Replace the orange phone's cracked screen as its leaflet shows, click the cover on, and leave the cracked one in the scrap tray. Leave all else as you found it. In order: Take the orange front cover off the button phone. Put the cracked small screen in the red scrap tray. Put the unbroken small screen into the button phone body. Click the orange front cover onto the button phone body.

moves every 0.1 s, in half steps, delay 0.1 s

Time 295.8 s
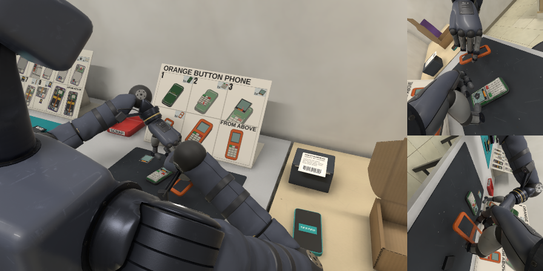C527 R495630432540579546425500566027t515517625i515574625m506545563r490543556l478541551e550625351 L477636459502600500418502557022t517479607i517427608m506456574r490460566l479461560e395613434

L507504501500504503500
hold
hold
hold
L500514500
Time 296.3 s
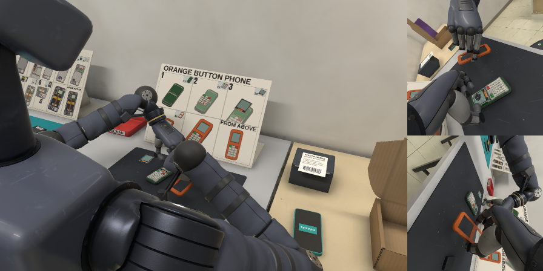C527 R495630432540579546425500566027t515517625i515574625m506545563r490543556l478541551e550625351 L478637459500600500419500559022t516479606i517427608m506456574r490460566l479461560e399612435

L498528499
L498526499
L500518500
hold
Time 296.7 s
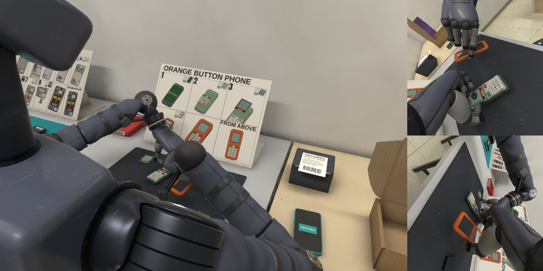C527 R495630432540579546425500566027t515517625i515574625m506545563r490543556l478541551e550625351 L478642459500600500419500559022t516479606i517427608m506456574r490460566l479461560e398613434

hold
L500500500
hold
Lt500496500i500504500
Lt501495500i501505500
hold
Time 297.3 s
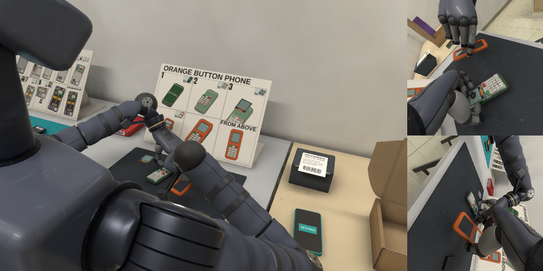C527 R495630432540579546425500566027t515517625i515574625m506545563r490543556l478541551e550625351 L478643459500600500419500559021t516479606i517428608m506456574r490460566l479461560e398614434

Lt500501500i500501500
Lt500499499i500503499m500500499r500500499l500500499
Lt500498499i500504499m500500497r500500497l500500497
Lt500496499l501500497
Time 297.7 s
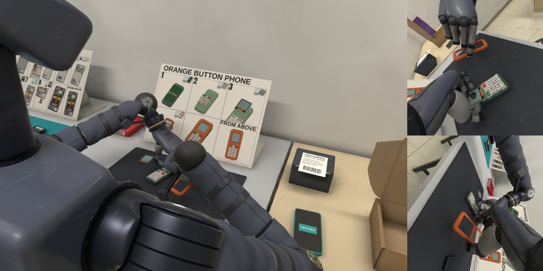C527 R495630432540579546425500566027t515517625i515574625m506545563r490543556l478541551e550625351 L478643459500600500419500559018t517477606i517430608m506456574r490460566l479461559e398614434

Li500504499m500500497r500500497
Li501504499m500500497r500500497l501499497
Lt501496499m500500497
Lm500500497r500500497
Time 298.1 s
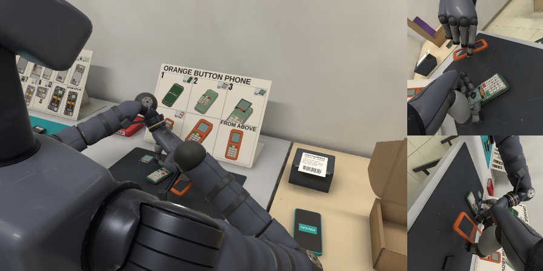C527 R495630432540579546425500566027t515517625i515574625m506545563r490543556l478541551e550625351 L478643459500600500419500559017t517476606i517431608m506456570r490460562l479461556e398614434

Lm500500497r500500497l500500498
hold
L498500499m500500497r499499498l500499498
L500492500
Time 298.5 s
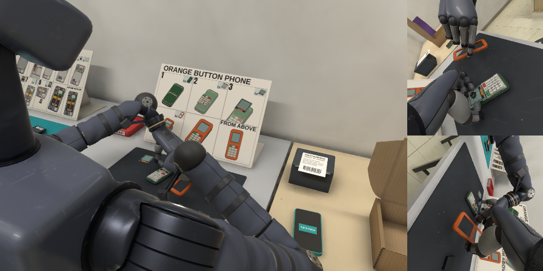C527 R495630432540579546425500566027t515517625i515574625m506545563r490543556l478541551e550625351 L478643459500600500419500559017t517476606i517431608m506456566r491460559l479460553e398614434

L500484500
L501472498503498497500
L497466500505496494500m500499500r500499499
L483464515508492491500
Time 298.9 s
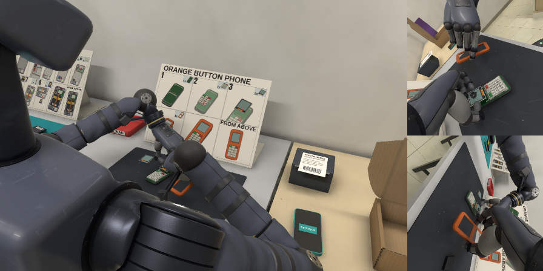C527 R495630432540579546425500566027t515517625i515574625m506545563r490543556l478541551e550625351 L478638459501600501419500558017t518476606i518431608m506456564r490459558l479459552e398613434

L469468532510488488500
L453478552513486484500
L438488568514486483500
L431492576514486483500
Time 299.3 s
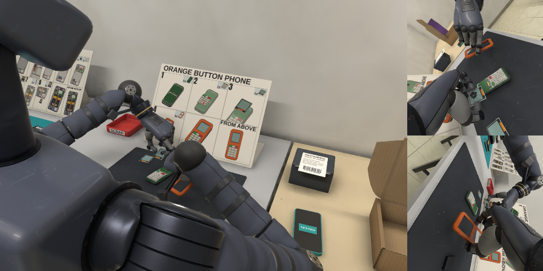C527 R495630432540579546425500566027t515517625i515574625m506545563r490543556l478541551e550625351 L470632468511599510414504551017t518476606i517431608m506455564r490458557l479459552e389613435

L430492577515486481500
L431494576515484481500
L431494576515484481500
L433494577515482484500
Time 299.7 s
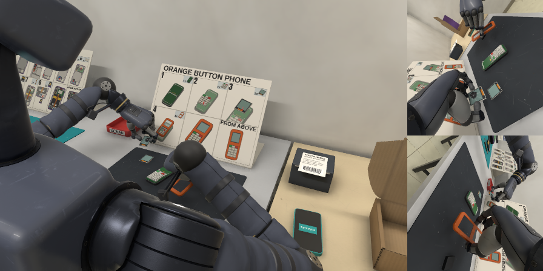C527 R495630432540579546425500566027t515517625i515574625m506545563r490543556l478541551e550625351 L455631485523595523410512541017t518476606i517431608m506455564r490458557l479459552e377614433

L436494577516480487500
L440498578515472491500
L444500576513466493500
L456500567511462499500
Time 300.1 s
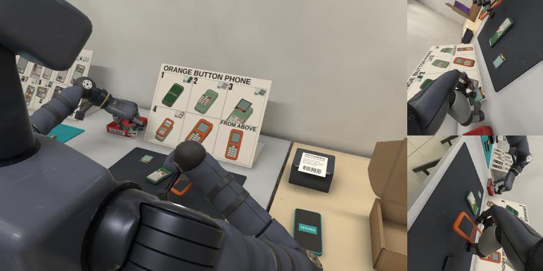C527 R495630432540579546425500566027t515517625i515574625m506545563r490543556l478541551e550625351 L442630504526589538405517526017t518476606i517431608m506455564r490458557l479459552e370614431

L468502559509458505500
L480504551507456508500
L489506542505458509500
L493506541504458511500
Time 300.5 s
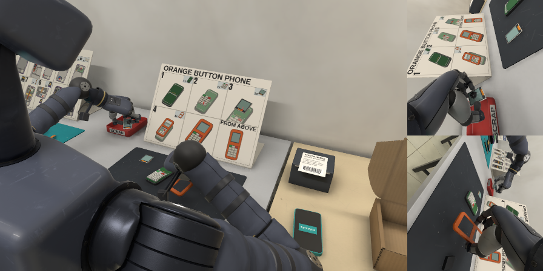C527 R495630432540579546425500566027t515517625i515574625m506545563r490543556l478541551e550625351 L434630517509587548401513496017t518476606i517431608m506455564r490458557l479459552e368613431

L493506541504456511500
L492506539504456511500
L492506539504456508500
L493504541505456509500
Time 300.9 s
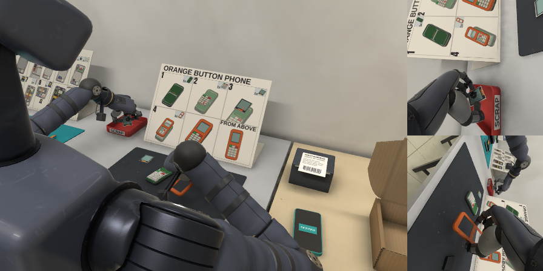C527 R495630432540579546425500566027t515517625i515574625m506545563r490543556l478541551e550625351 L431632526486586549407506464017t518476606i517431608m506455564r490458557l479459552e371612432

L493506541505458509500
Rt499512498i502488498 L494506539505460509500t499497499
L494506536505462509500
L496504527505470507500
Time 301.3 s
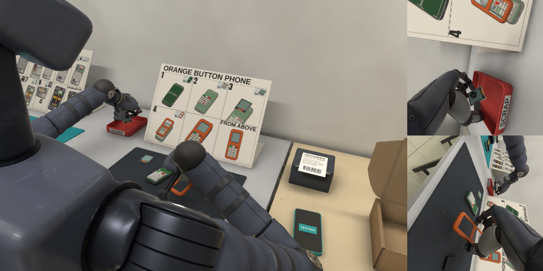C527 R495630432540579546425500566027t514517624i515574625m506545563r490543556l478541551e550625351 L428634535466583544422501438017t517476607i517431608m506455564r490458557l479459552e380610435

L498502519503480505500
L500500510500488503500
Rt502513498
L501500498502500501500
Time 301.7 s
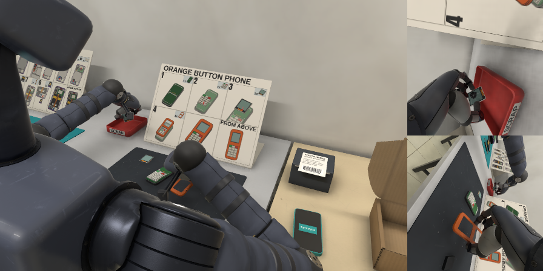C527 R495630432540579546425500566027t513517624i516574625m506545563r490543556l478541551e550625351 L427634538458581540431500428017t517476607i517431608m506455564r490458557l479459552e387608437

hold
hold
L499512502500498500500
L496526502500496500500
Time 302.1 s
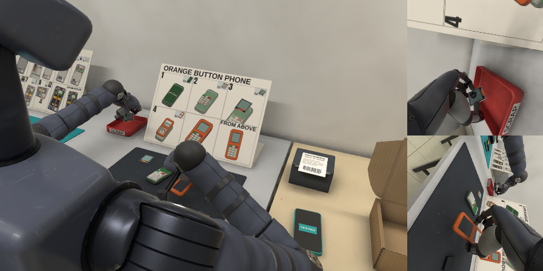C527 R495630432540579546425500566027t514517624i516574625m506545563r490543556l478541551e550625351 L427634538457581541431500428017t517476607i517431608m506455564r490458557l479459552e387608437

L496534502
L499534502
Rt503512498 L500526500
L500516500
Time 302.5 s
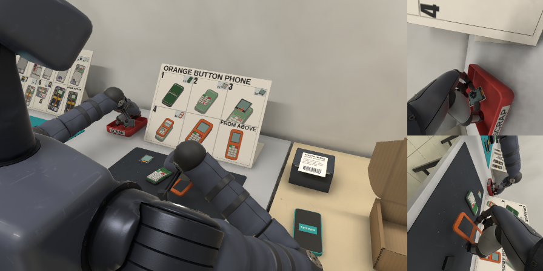C527 R495630432540579546425500566027t514517624i516574625m506545563r490543556l478541551e550625351 L426641539457581540432500426017t517476607i517431608m506455564r490458557l479459552e388610436

L500512500
L500510500
L500506500
hold
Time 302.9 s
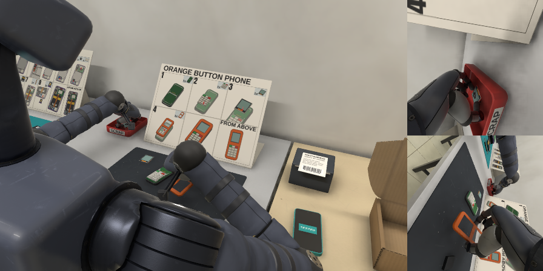C527 R495630432540579546425500566027t516517624i516574625m506545563r490543556l478541551e550625351 L426644539457581540432500427017t517476607i518432608m506455564r490458557l479459552e388611436

Lt500498499i500503499m500500501r500500501l500500501
Lm500501502r500500502
L500500500498500499500
Lt500499500i500501500m500500499r500500499
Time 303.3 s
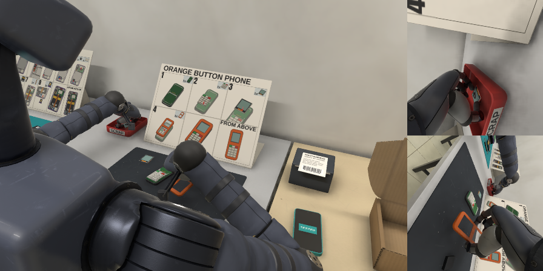C527 R495630432540579546425500566027t516517624i516574625m506545563r490543556l478541551e550625351 L426644539457581540432500427017t517476607i517432608m506456565r490458558l478459553e388611435

Lt500501500i500499500l500500499
Lt500503500i500498500
Lt500504501i500496500
Rt500513498 Lt499505500i499494500m500500501r500500501l501500501
